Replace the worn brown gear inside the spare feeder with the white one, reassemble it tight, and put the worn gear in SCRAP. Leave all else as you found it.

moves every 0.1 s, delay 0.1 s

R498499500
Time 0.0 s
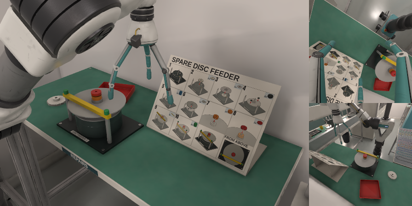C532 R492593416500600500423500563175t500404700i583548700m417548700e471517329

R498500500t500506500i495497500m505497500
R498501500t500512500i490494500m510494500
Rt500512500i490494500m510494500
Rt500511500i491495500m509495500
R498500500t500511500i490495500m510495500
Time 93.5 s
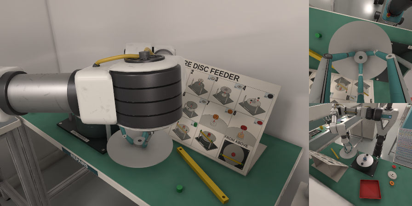C532 R488644418500600499448500585036t500475698i522512699m480512699e494549333

R499527499
R498518500t500508498i487492496m511494497
R499510500t500501500i498499500m502499500
Rt500499500i501500500m499500500
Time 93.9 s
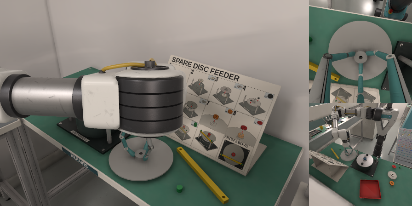C532 R489654418500600499451501587036t500475698i522512699m480512699e495553335

R498501500t500499500i501501500m499501500
Rt500499500i502501500m499501500
Rt500498500i503502500m498502500
Rt500492500i508505500m492505500
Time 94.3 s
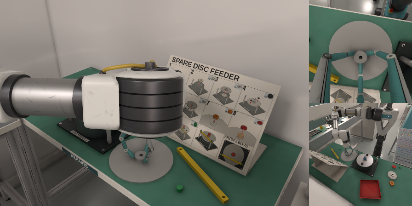C532 R489656418500600500451500587040t500472699i523513699m478513699e495553335

Rt500492500i509506500m490506500
Rt500496501i509506501m490506501
R499499500i506504501m492504501
R499492500
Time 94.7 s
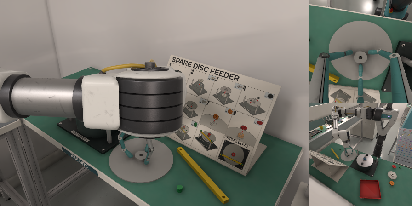C532 R489656418500600500451500587058t500465699i531518699m470518699e495553335

R498482500t500502500i502501501m497501501
R494467505500498500500t500506500i496498500m504497500
R488456510500495500500t500505500i492495500m509495500e499487500
R481449519500492500500t500504499i495497499m504498499e500481511
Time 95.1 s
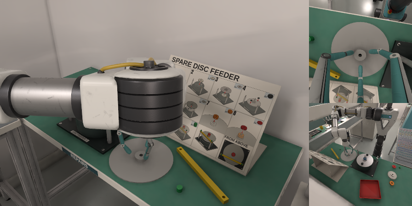C532 R488650419500600500450500587057t500469700i532518700m468518700e495552334

R474448526500491500500t500501500i499499500m501500500e501478520
R470448531500491500500i497499500m503498500e501477527
R468448533500491500500t500504499i494497499m506496499e500476532
R466449534500491500500t500499500i499500500m501499500e499476534
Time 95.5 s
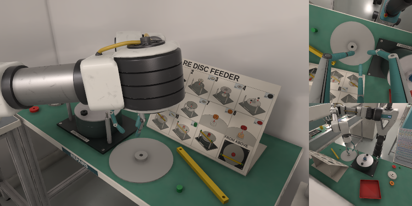C532 R480633427500600500442500582048t500472700i527516700m473516699e495545340

R465452535500491500500t500499500i500499500m501500500e497475537
R462459538500491500500e495476543
R459467542500491500500e493478549
R456474545500491500500e491480553
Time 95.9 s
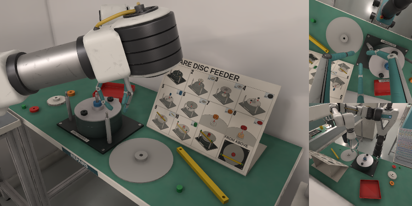C532 R469618440500600500434500575045t500471699i525514699m475515699e494536353

R454478547500490501500
R455483546500490501500
R456488544500490500500
R462501538500491500500
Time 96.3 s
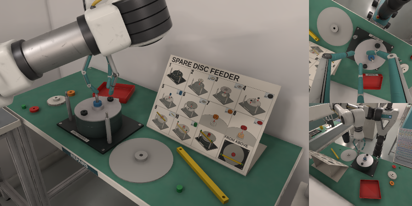C532 R455611455500600499426501567045t500471699i525514699m475515699e491529373

R470514530501491500500
R481530519501493500500
R490539510
R495542503
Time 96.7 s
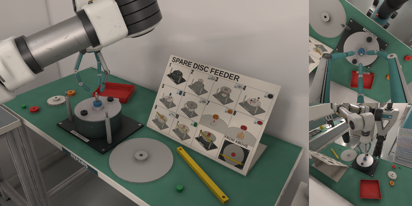C532 R446617465500600499420501560045t500471699i525514699m475515699e487530387

R497539500e504517504
R498531499e503514503
R498522500t500501500i499500500m501499500e502509502
R498514500t500507500i494497500m506496500
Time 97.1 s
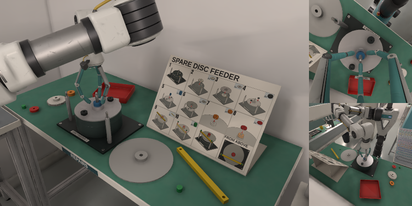C532 R445629466500600500419500559045t500471699i525514699m475515699e488536391

R498508500t500502500i499500500m500499500
Rt500505499i494497499m506496499
Rt500503500i498499500m502499500
Ri496498501m503498501
Rt500498501m499501501
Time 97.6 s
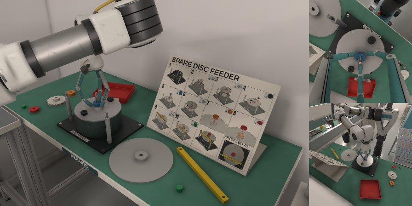C532 R445632466500600500419500559035t500477699i521512699m479512699e488537391

Ri496498500
Rt500503499i497498499m504499499
Rt500508498i492496497m509495497
Rt500512497i487493496m514492496
Rt500513496i485492495m516491495
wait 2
R499497500t500512497i486492496m515491496
R499492500
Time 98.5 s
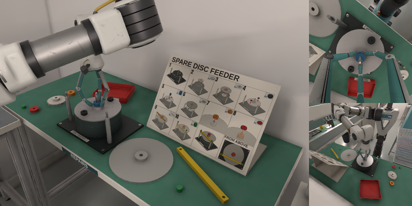C532 R445632466500600500419500559034t500477699i520512699m479512699e488537391

R499484500t500511497i487493496m514492496
R499476500t500508498i488493496m513492496
R498471499t500505499i494496498m506497498
R498468500t500503499i496497498m504498498
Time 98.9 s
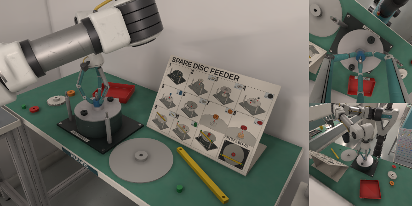C532 R445629466500600500419500559026t500480698i517510699m483509699e488535390

R498468500t500504499i494497498m506497498
R498467500t500505499i493496498m507497498
R496464501500499500500t500506499i492495498m508496498
R492462502500497500500
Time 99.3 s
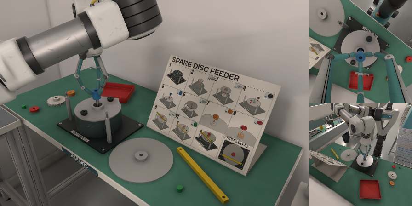C532 R445619466500600500419500559027t500480699i517510699m483510699e487531389

R480465506499495500500t500506498
R466474511499494500500i492495497
R452489516499493500500e481489531
R442503519500492500500
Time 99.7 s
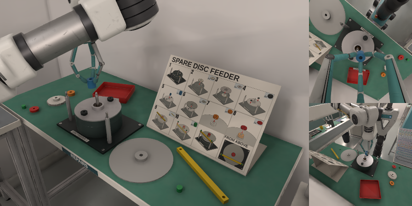C532 R440607467500600500417500555026t500481699i517510699m483510699e484526391

R437513520500492500500
R436519520500492500500
R439523520501493500500
R442529518501492500500
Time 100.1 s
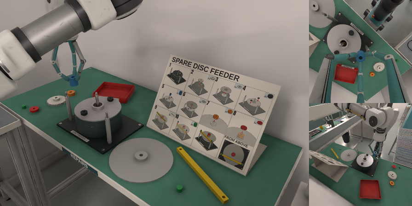C532 R423609473500600499413501549026t500481698i517510699m483510699e475525406

R449538515501492501500
R455547513500492501500
R460553512500492501500
R463556511501492500500
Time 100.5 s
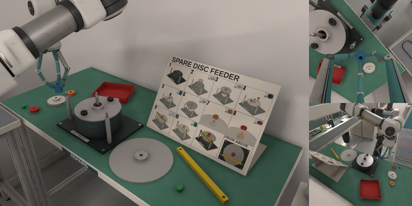C532 R403622480500600499408500539026t500481698i517510699m483510699e466530421

R465553511501492500500
R468550509501493500500
R475544507501493500500
R482538504501492500500
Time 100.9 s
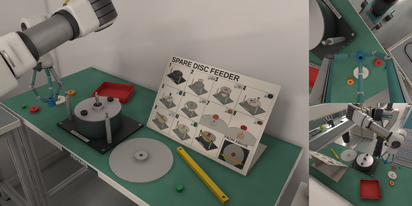C532 R392640484500600499405500531026t500481698i517510699m483510699e458540431

R490529503501492500500
R495520501500492500500t500504499i494496498m506497498
R498512501t500501500i498499500m502499500
R498507500t500499500i501500500m499500500
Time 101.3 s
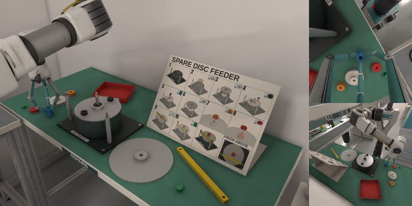C532 R388651485500600500403500522027t500480698i517510699m483510699e454547436

Rt500499500i501501500m499501500
Rt500498500i501501500m498501500
Rt500498500i502501500m498502500
Rt500494500i505503500m495503500
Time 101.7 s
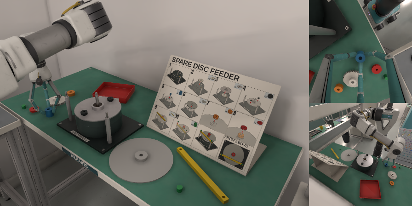C532 R388653486500600499402500520030t500478699i518511699m481511699e454549436

Ri506503500m495503500
R499499500
R499497500t500498500
R499487500i501501500m499501500
